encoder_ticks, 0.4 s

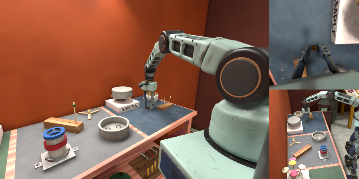R joints 6 70 -6 49 7 61 -134, 694 -103 27, 0 0 -100, 84 54 0, 39. Torso joints 417. Base. Camera -116 304 389, 91 -33 -26, -34 -94 1
2121,2841,1980,2607,2123,2748,518,39,417,0,0,2048

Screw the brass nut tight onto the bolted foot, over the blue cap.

2121,2843,1980,2608,2123,2744,519,14,417,0,0,2048
